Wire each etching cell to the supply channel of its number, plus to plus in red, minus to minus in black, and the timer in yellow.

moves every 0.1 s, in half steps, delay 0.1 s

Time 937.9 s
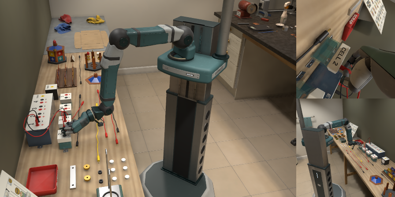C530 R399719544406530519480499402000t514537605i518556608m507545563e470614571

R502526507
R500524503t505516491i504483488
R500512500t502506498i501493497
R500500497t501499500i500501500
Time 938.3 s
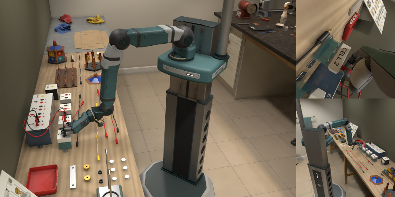C530 R399719544407530519480499402000t513537605i518557608m507545563e470614572

R500494497t501497501i500503500
R502490497t500495502i499505500
R519484495502498501500t502492501i499508499m500499505
R538476493500496500500t503492501i499506499m500498507
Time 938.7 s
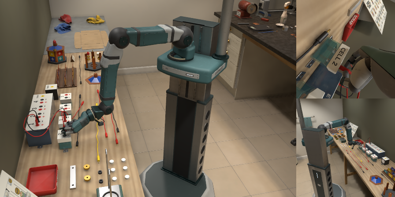C530 R400718543407531519480500402005t513533606i518561608m507545563e471611571

R544468501496498489500t504497500i500503500m500498507
R544462511494504478500t502501500m500500506
R535462519492508471500m500500505
R525464524491510468500
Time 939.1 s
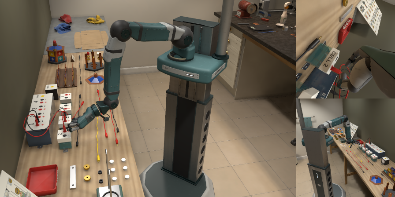C530 R409711544411541518480499402011t517528607i518565608m507544571e474597571

R521466526493514467500
R519468527493514467500
R521468526491516468500
R519470525492516471500
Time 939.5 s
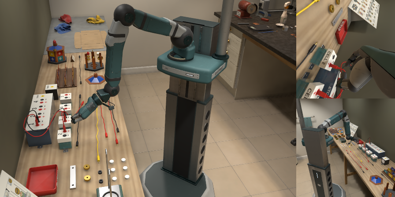C530 R414705549425562523471499404010t517529607i518565608m507543574e479582576

R511480516495510481500
R504492505499504492500
R499500502
hold
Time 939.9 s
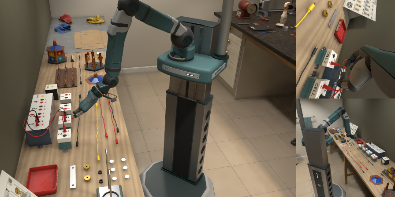C530 R417702552434571525465500406010t517529607i518565608m507543574e482577578

hold
hold
hold
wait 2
R497508543498510499500
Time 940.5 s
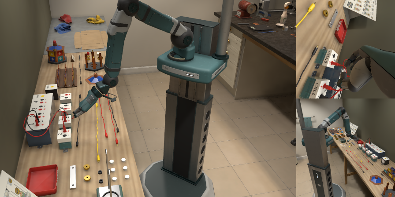C530 R417702552434571525465500406010t517529607i518565608m507543574e481577578

R496514585496520495500
R496516605496524492500
R496514605495526494500
R494516604496526495500
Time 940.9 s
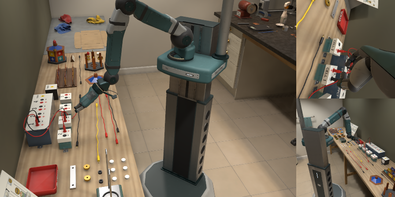C530 R416705571442574533450499413010t517529607i518565608m507543574e478578587

R495516606496526495500
R493516608496528495500
R495514606495528494500
R495516606496528495500
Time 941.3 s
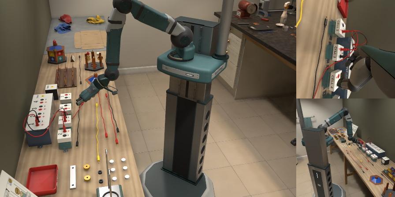C530 R415709593452578541434499425010t517529607i518565608m507543574e474579598

R495518606496528495500
R492522607496528495500
R487526606495528496500
R484534601495526496500
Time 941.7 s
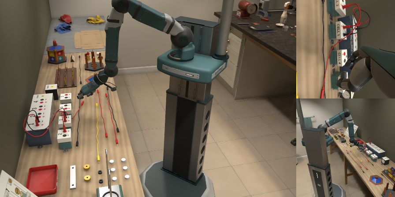C530 R414713615464581546420499440010t517529607i518565608m507543574e471582611

R477542596495524496500
R471552588495522496500
R466560582495520496500
R462564577495518496500
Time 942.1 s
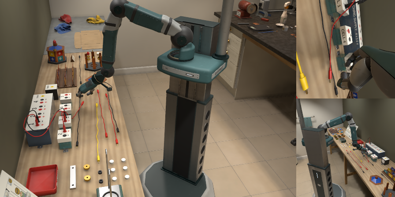C530 R408724634474584549411500454010t517529607i518565608m507543574e467593621

R465560569497516498500
R479538544498510499500
R492514517
hold
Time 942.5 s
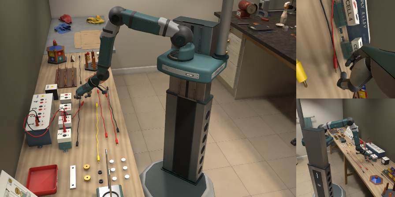C530 R403733644479585549408500461010t517529607i518565608m507543574e465602627

hold
hold
hold
R498514486500498500500t500498500i499502500
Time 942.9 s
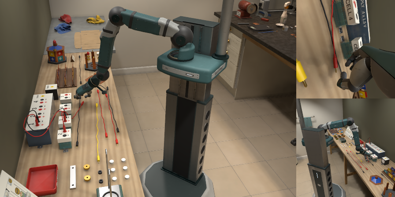C530 R404733644479585549408500461010t517529607i518565608m507543574e465602627

R498528476500496500500
R498532476500496500500
R497528480500496500500
R498524489
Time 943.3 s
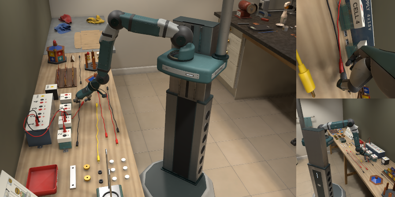C530 R403739639478585548409500458013t517527606i517567608m507543574e464607625

R501522496
hold
hold
Rt501505500i501496501
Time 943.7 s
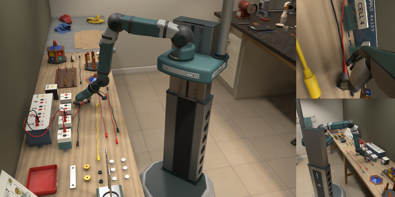C530 R403741639477585548409499458012t517527606i517566607m507543574e463609625

hold
Ri500496501
Ri500500501
Rt500501500i500501500
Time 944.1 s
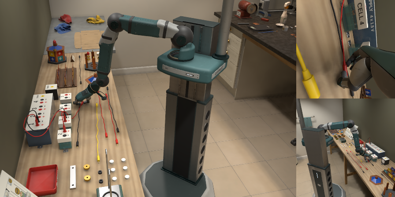C530 R402740639477585548409499458007t518532607i518564608m507543574e463609624

Rt500498500i500499500
Rt500503498i501493498m500500499
Rt500501500i501496501m500500501
Rt500504500i500501501
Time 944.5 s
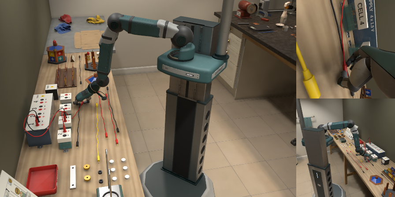C530 R402741638477585548409499458004t518533606i518562606m507543573e463609624

hold
R504510501
hold
Rt500498500i500500501
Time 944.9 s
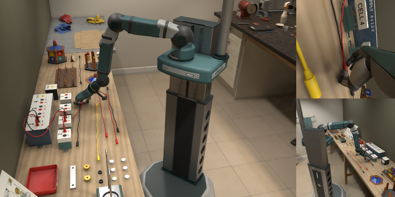C530 R403741639477585548409499458003t518536606i518563606m507543575e463609624

Rt501508495i501491497m500500497
Rt502517490i503484492
Rt503521486i504480488m500500497
Rt503520487i504481490m500500497
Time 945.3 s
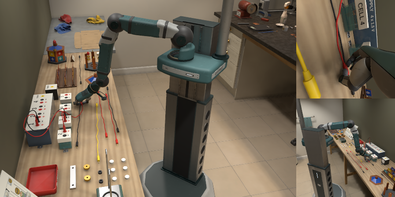C530 R402741638477585548409499458000t518537605i518561605m507543572e463610624

Rm500500497
Rm500500497
Rt503521485i504480489m500500497
Rm500500497
R506504502
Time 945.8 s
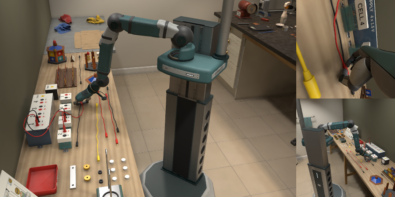C530 R402741638477585548409499458000t518538606i518561606m507544568e463609624

R509496502m500500497
R512488504t503522484i504479488m500500497
R514482505
R516478505t502520486i503482489m500501498
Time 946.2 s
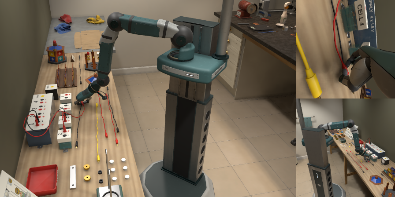C530 R404739639478585548409500458000t518537607i519560607m507544564e464607625

R519480505500502500500t502516489i503485492m500501498
R515482504t501512492i501489494m500501498
Rt502511493i502490495m500501499
Rt501511493
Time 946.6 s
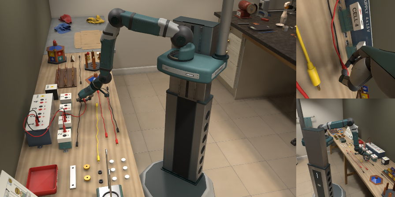C530 R408735639478585548409500459000t518537607i518560607m507545562e465603625

hold
hold
R500486500
R500470497499500502500
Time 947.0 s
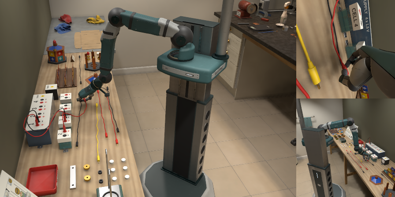C530 R407735640478585548409500459000t518537607i519560607m507545562e465602625

R502450481495502504500
R502436461488504506500
R502424444482506507500
R502420434478508509500
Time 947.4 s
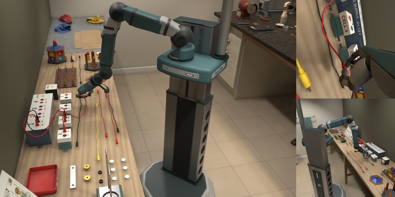C530 R408724634476587544408495461000t518537607i519560607m507545562e468590621

R502420428476508509500t502513491i502488493m500500501
R502422428476508509500t502511493i502490495
R502422428475506506500t502513492i502488494
R502420428475506506500t500500503i500499504m499498512
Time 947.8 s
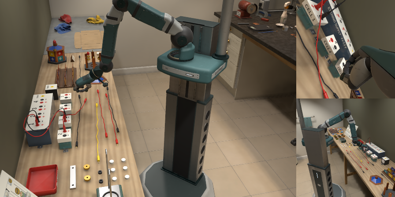C530 R408707619473591530407483468000t518543604i519554605m507545562e475576613

R500422424475506506500i500498503
R498430423474506505500i500498502
R496458449482504504500t501508495i501493495m500501502
R497486480t502511494i502491494m501500497
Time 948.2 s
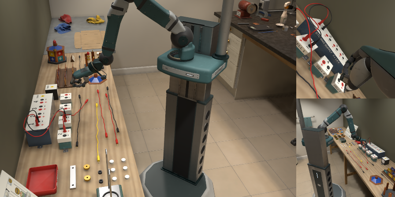C530 R408691603470594514406474476000t518542607i519553608m506543574e482566607

Rt501506497i501496497
Rt500502499i500499500m500500497
R502500501t500501499i500499500m500500497 B500500500
R504510528505502496500t500499499i500501500m500500499
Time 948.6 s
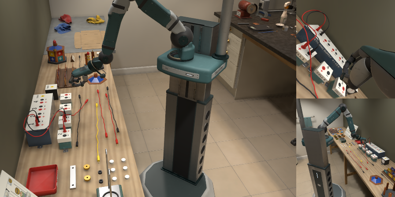C530 R407691602469594513407473477000t518543606i519553608m506543570e482566607

R508526566513504492500t500493500i499506500m500500502
R510538590516504489500t500488501i499511500m500500505
R509540597517504488500t500488501i498511500
R509544597517504488500t500492500i499507500
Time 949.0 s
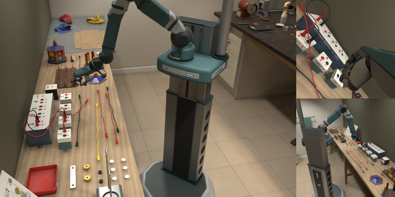C530 R409697616475594522405480477003t517534607i519561608m507543572e480570614

R507548596516504489500i499502500
R505558589514504488500
R500568583513502490500i500499500
R495580569510502490500
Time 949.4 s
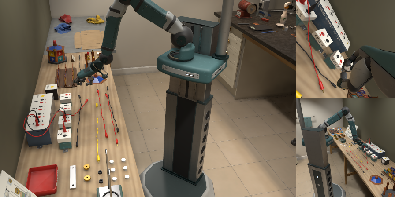C530 R410708635484593533403491478010t517529606i517565608m507543574e475579624

R489588557509500492500
R484594548508500493500
R484594541506498495500
R489568527504498495500
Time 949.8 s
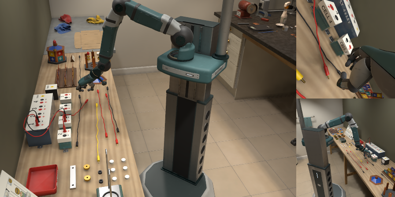C530 R408727647490592538402499478010t517529606i518565608m507543574e468596631

R496530512
hold
hold
hold
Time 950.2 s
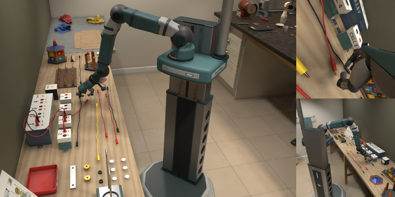C530 R407733650491591540403501477010t517529606i518565608m507543574e467600632

hold
R502512487500498500500t500498500i500502500
R504526475499496502500
R502532474500496503500
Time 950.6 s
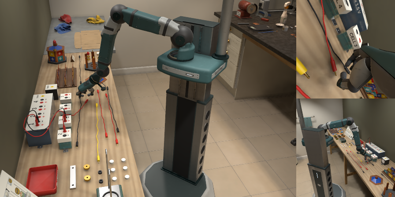C530 R408735648491591539403500476012t517528606i518565608m507543574e466602630

R503530480500496500500
R501524488
R502522494
hold
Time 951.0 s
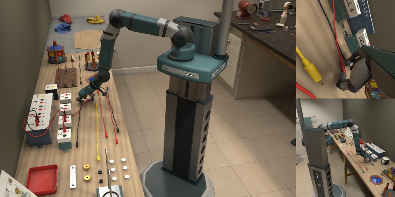C530 R408741645490591539403500474013t518527606i518566608m507543574e465607629

R501506498
Rt500505500i500496501
hold
Ri500496501
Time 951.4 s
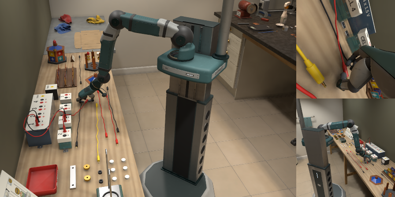C530 R407741645489591539403499475010t517529606i518565607m507543574e465607629

Ri500495500
Rt500502500
Rt500498500i500496500
Rt500496500i500496501
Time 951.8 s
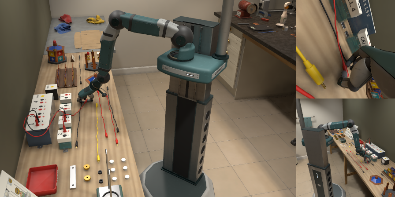C530 R407741644489591539403499474004t517533606i518560607m507543574e464607629

Ri500496501
Ri500496501
Ri500496501
Ri500496500
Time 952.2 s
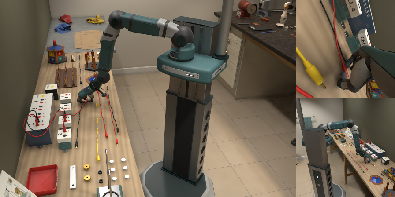C530 R407741644489591539403499474006t517529606i519557607m507543574e464607629

Ri500496500
Ri500496500
Rt501505499i501497499
Rt502515494i503489493m500500498
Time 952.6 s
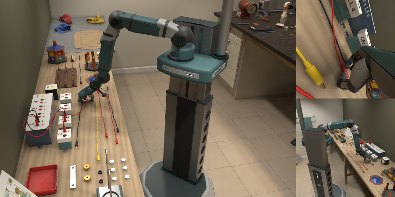C530 R407741644489591539403499474005t517528606i519554607m507543574e464607629

Rt503523489i504482487m500500497
Rt503524486i505479485m500500497
Rm500500497
Rt503522486i505478484m500500497
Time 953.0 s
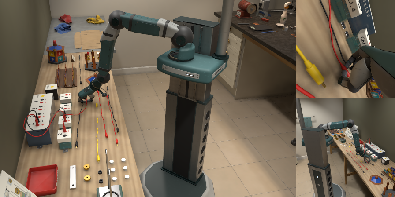C530 R408741644489591539403499474000t518534606i519554607m507543571e465607629

Rt503523485m500500497
Ri505477483m500500497
R500502503
R500490503i506476482m500500497
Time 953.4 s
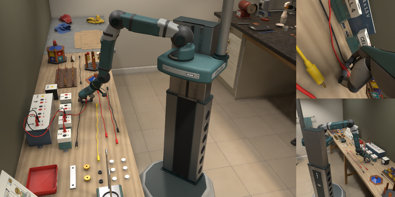C530 R408741644489592539403499475000t518535606i519554608m507543567e465607629

R502470494499500502500
R503444477495502504500t503520487i505478484m500500497
R501428458490504507500t502516490i504481487m500500497
R501420443486506509500t501512493i503485491
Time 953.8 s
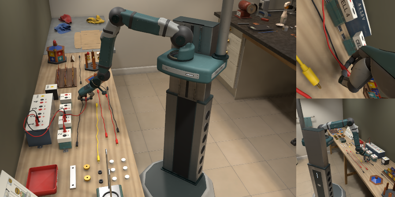C530 R408733641488592537403497476000t518535607i519554609m507543564e466597626

R501418436483508510500m500501498
R501418433481508508500t502515491i504483488m500502499
R501418433480508510500t503517489i504481486
R500420430480506510500t504519487i505479484
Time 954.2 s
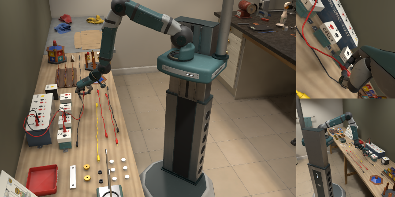C530 R408715627483595525402488482000t517534607i519554609m507545562e472582619

R500420430480506507500t504521486i506477482m500500501
R500420430480506507500t504523484i506476480
R499422429480506507500
R495426424477504507500t504522485i506477481
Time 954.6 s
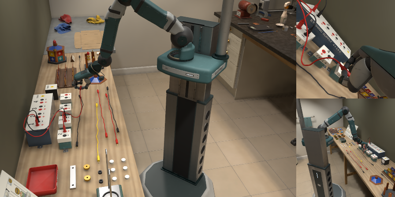C530 R408698612478597512403479489000t517534606i519554609m507545562e480569611

R490432420475504506500t503520487i505478484
R485440414474504505500t503516490i504482487m500500499
R480452410472504507500t502513492i503484489
R476462406471504505500t503516490i504482487
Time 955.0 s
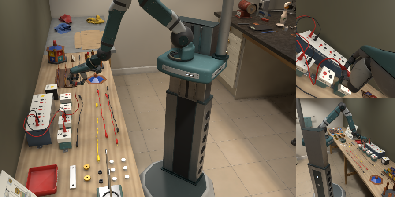C530 R406685595474596495404474496000t517534607i519554609m507545562e486562604

R473472404471504505500t503518488i504480485
R468480400469504504500t504520487i505478483m500500501
R465488401469504504500t504522485i506477481
R464492402470504503500t504523484i506476480
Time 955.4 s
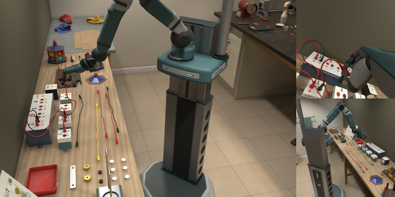C530 R399679574470592476405471506000t517534607i519554609m507545562e485564597

R464494402469504501500
R465494401469504501500
R464494402468504499500
R463496407468506499500
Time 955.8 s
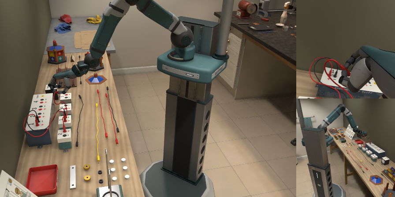C530 R391677553469585457405472515000t517535606i519554609m507545563e482570589

R462504424466508499500
R462516451466512499500
R460528483467516497500
R462538514468520499500t504522485i506477481
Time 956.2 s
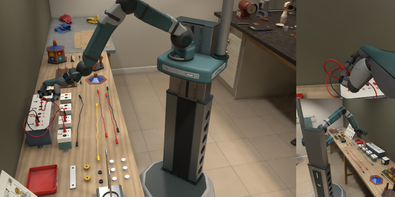C530 R383679538467573440406479527000t517535606i519554609m507545563e477580584

R465544533468522499500t503520487i505478483
R468550546471522498500t503518489i504480485
R466552552473522499500t503514492i504483489m500500499
R466550555473522499500t503511494i503486491
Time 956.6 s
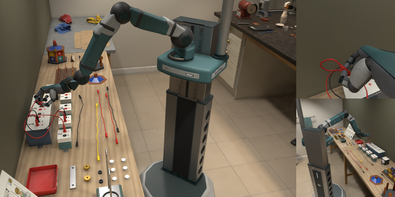C530 R375688545458559431411489545000t517535607i519554609m507545563e470592586

R466550555472522501500
R468552556472520501500
R468552556472520501500t502513492i503485490m500500501
R466550555472520501500t502512493i503486491
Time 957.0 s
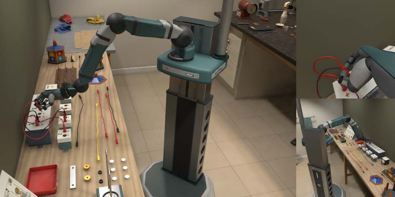C530 R368698556447544427419500559001t518534607i519554609m507545562e465605590

R472542547477516500500
R485522526487508500500t502513493i503485490
hold
Rt502512493i503486491
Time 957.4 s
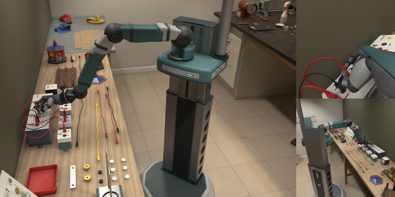C530 R363705562441534427425509565001t517534607i519554609m507545563e463613593

hold
hold
R496510505
R494518505503500500500
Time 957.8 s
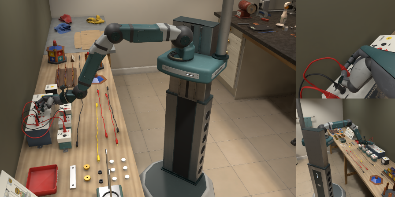C530 R363705563441534427425509565001t517534607i519554609m507545563e463614593

R492516504
R492510501500500500500
R493508500
R496508499
